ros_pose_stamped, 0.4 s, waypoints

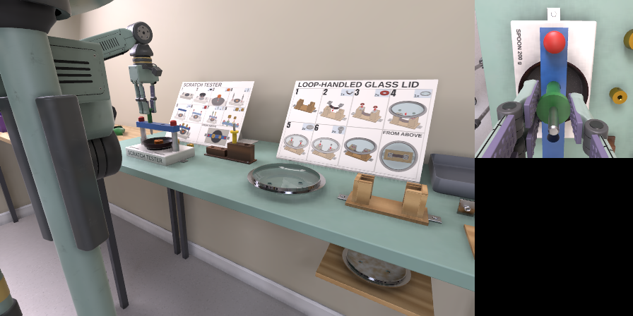R 669 204 177, 0 0 -100, 97 -24 1, 27. Base. Camera -67 -413 274, 89 33 -31, 34 -94 -2
pose: {position: {x: 0.6690, y: 0.2044, z: 0.1774}, orientation: {x: 0.789, y: 0.615, z: 0.001, w: 0.002}}
gripper: {position: 0.0271}
base: {forward: 0.0000, left: 0.0000, turn_left: 0.000}

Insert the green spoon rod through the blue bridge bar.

pose: {position: {x: 0.6691, y: 0.2043, z: 0.1473}, orientation: {x: 0.789, y: 0.615, z: 0.001, w: 0.003}}
gripper: {position: 0.0187}
base: {forward: -0.0001, left: 0.0000, turn_left: 0.000}
